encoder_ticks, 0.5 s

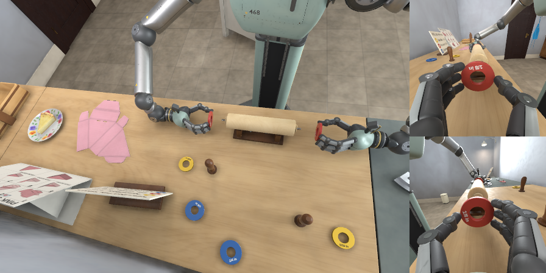R joints 41 53 -67 82 -54 66 102, 432 -141 71, -21 98 0, 98 21 0, 61, tips 0 -41 145, 23 33 146, 0 38 147, -23 32 147. L joints 7 85 -63 102 15 66 131, 350 280 83, 18 -98 -2, -98 -18 -12, 61, tips 0 40 145, 23 -33 147, 0 -39 147, -23 -34 146. Torso joints 764. Base. Camera 776 148 806, -32 -32 -89, -42 89 -17
2516,2656,1287,2979,1435,2795,3207,61,0,-41,145,23,33,146,0,38,147,-23,32,147,2131,3019,1328,3212,2220,2801,3541,61,0,40,145,23,-33,147,0,-39,147,-23,-34,146,764,0,0,2048

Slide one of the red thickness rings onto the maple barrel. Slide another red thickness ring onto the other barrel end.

2495,2644,1305,2993,1450,2770,3219,47,0,-36,145,23,32,146,0,32,146,-23,33,147,2213,2999,1216,3224,2253,2758,3612,47,0,35,144,23,-32,147,0,-32,146,-23,-33,146,765,0,0,2048
